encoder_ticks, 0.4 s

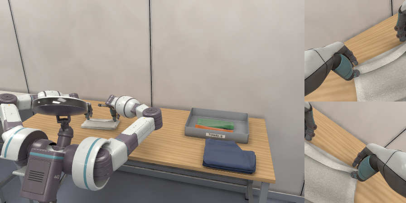R joints 130 19 -96 81 54 -61 67, 947 88 843, 12 7 -99, 98 12 13, 19, tips 21 38 154, 30 78 155, 6 78 155. L joints -34 128 63 95 60 -47 67, 921 312 846, 15 -5 -99, -98 -12 -14, 20, tips 21 -38 153, 30 -78 154, 6 -78 154. Torso joints 252. Base. Camera -790 -738 1799, 88 26 -40, 28 -96 -2
3530,2264,960,2969,2668,1359,2814,19,21,38,154,30,78,155,6,78,155,1658,3502,2763,3124,2734,1511,2806,20,21,-38,153,30,-78,154,6,-78,154,252,0,0,2048

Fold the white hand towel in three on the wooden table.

3523,2254,962,2942,2657,1374,2805,26,21,35,154,30,81,155,6,82,155,1645,3512,2768,3102,2719,1526,2808,30,21,-34,153,30,-83,154,6,-83,154,253,0,0,2048
